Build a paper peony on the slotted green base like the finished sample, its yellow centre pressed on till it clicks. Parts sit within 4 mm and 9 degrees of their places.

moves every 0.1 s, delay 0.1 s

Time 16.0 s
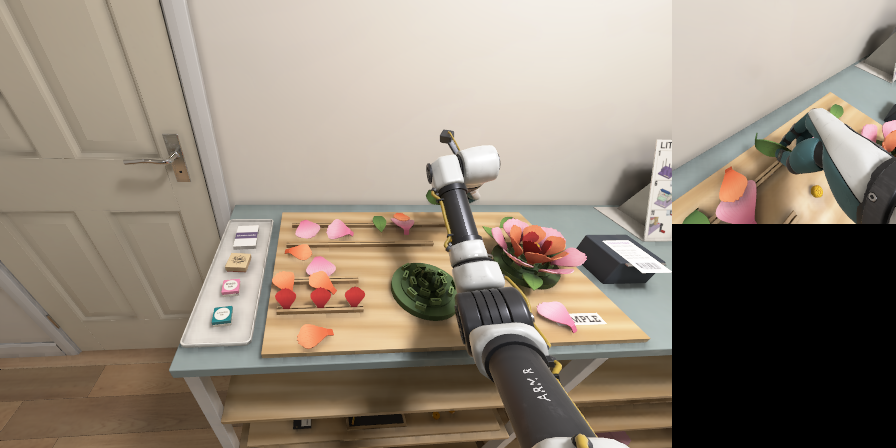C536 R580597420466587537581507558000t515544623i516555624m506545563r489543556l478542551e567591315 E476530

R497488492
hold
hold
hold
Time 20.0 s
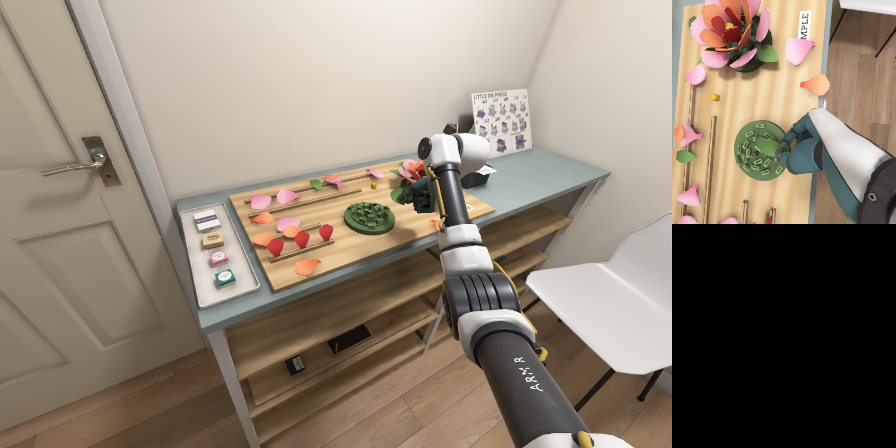C536 R552597417425557534565571527000t516543623i517556624m506545563r489543556l478542551e561586318 E476530

B495515486
hold
hold
R498498498499500501500 B500500500
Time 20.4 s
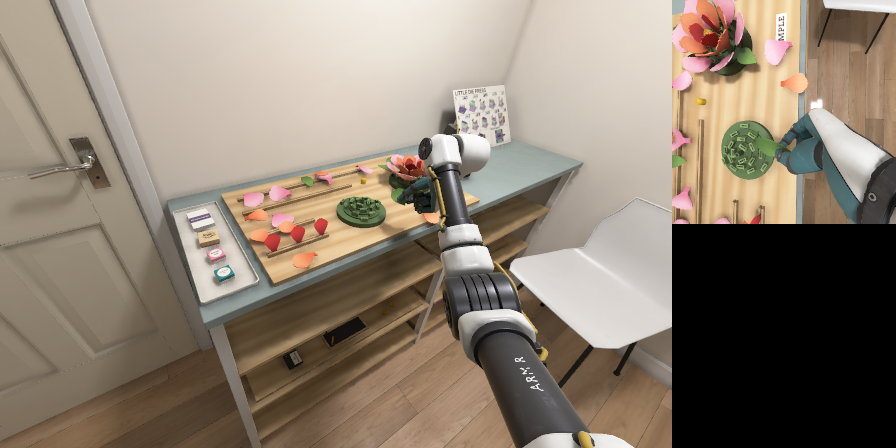C536 R553597417425557534565571527000t516543623i517556624m506545563r489543556l478542551e561586320 E476530

R490497494496503507500
R479496489492506513500
R472496487488508519500
R470498487485508522500
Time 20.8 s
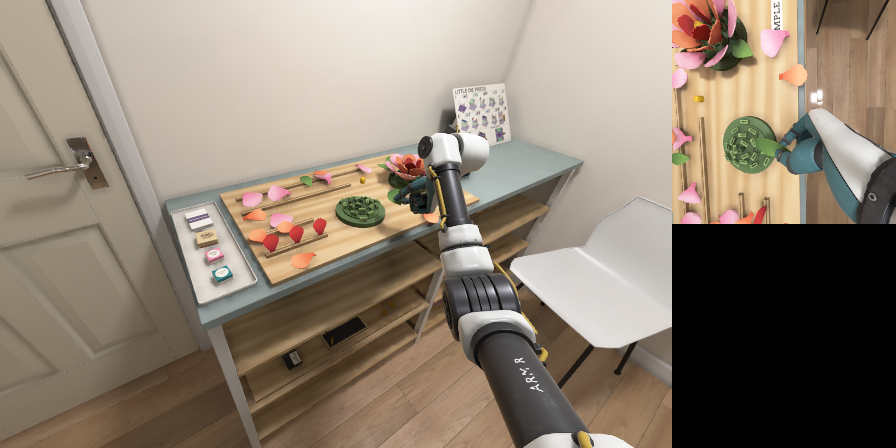C536 R547597414420549534557580518000t516543623i517556624m506545563r489543556l478542551e561587319 E476530

R468499487483509523500
R468502487483509522500
R473512488485507518500
R480523491488505514500
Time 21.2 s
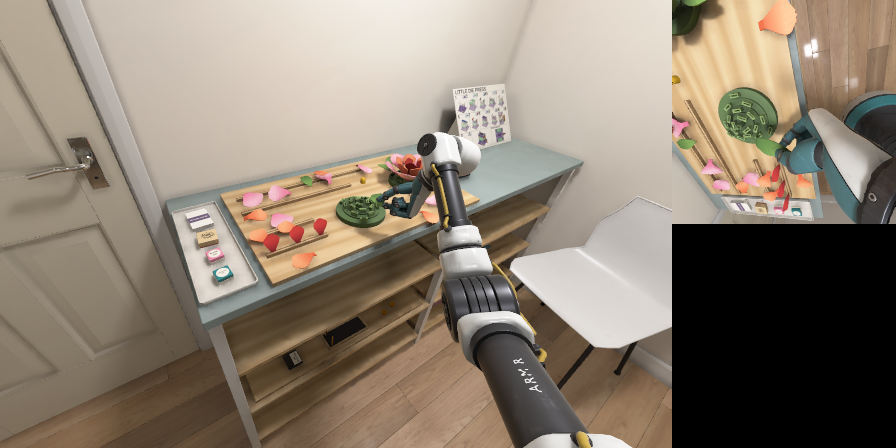C536 R534597410412531536530595492000t516543623i517556624m506545563r489543556l478542551e561589318 E476530

R489526494493503508500
R496523497
R499512498
hold
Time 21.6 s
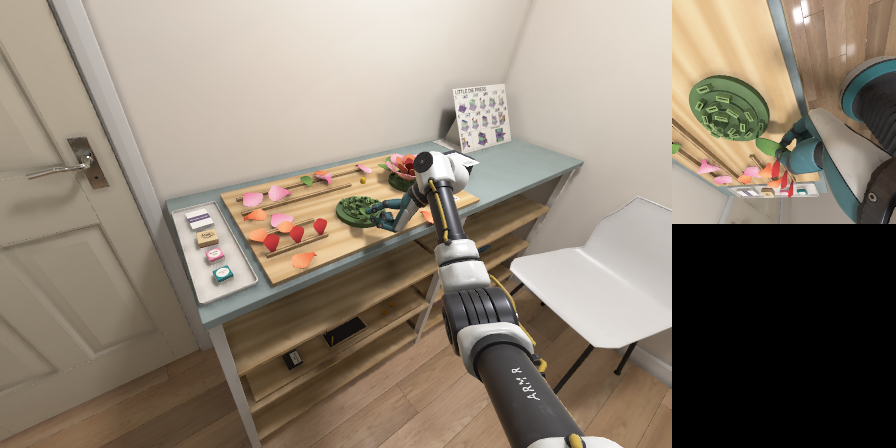C536 R530608408410526537520596482000t516543623i517556624m506545563r489543556l478542551e561593316 E476530

R500498498
R500498498
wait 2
R499500498500499500500
R499501497
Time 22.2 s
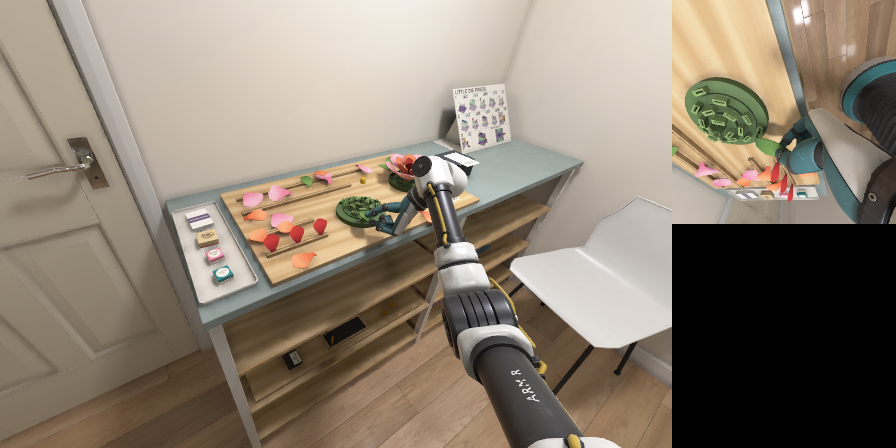C536 R530608408410526536521596483000t516543623i517556624m506545563r489543556l478542551e561593316 E476530

R499502497500499500500
R500501497t499505499
R500501498
R500502498
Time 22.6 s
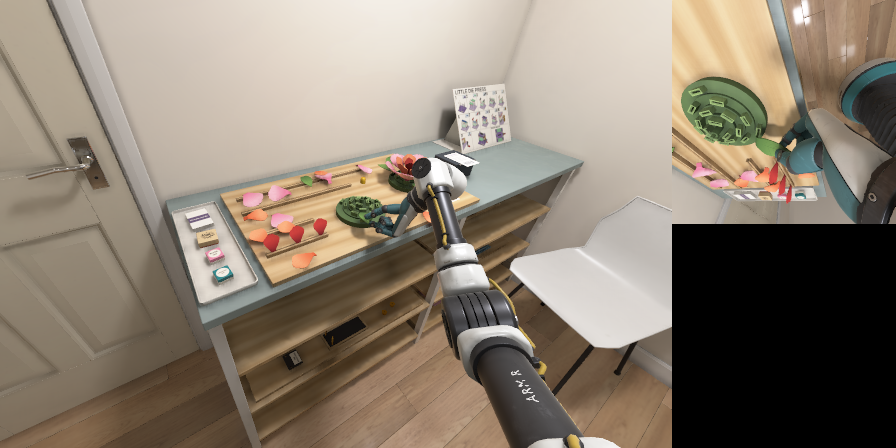C536 R530610408410526535521596483000t515543623i517556624m506545563r489543556l478542551e561593315 E476530

R499502498
R499502498
R499502499
R500503500
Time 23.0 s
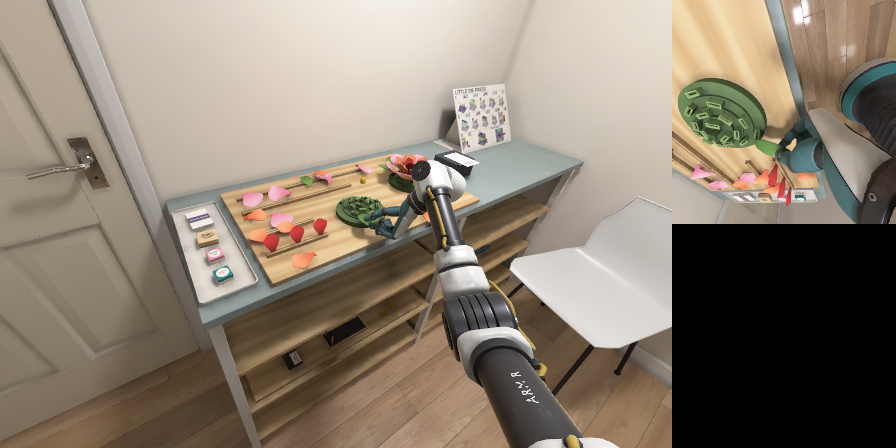C536 R530611408410526535521596483000t515543624i517556624m506545563r489543556l478542551e561594315 E476530

R500503500t501506498
R500502499
hold
hold
